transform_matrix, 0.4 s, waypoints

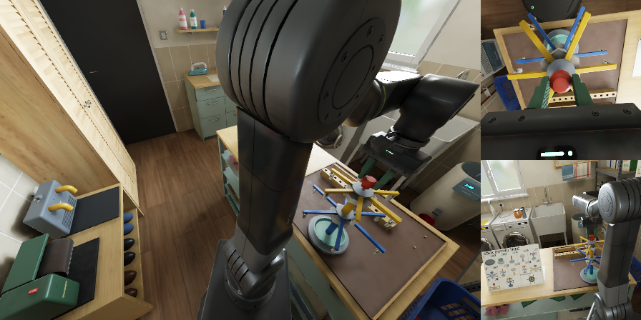R 260 -305 360, -2 3 -100, 83 56 1, 34. Base. Camera -88 10 712, 73 10 -68, 13 -99 0
matrix: -0.559 0.829 -0.016 0.260 0.828 0.559 0.034 -0.305 0.037 0.006 -0.999 0.360; gripper: 0.034
base: 0.000 0.000 0.000

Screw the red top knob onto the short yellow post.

matrix: -0.559 0.829 -0.016 0.262 0.828 0.559 0.034 -0.307 0.037 0.006 -0.999 0.354; gripper: 0.025
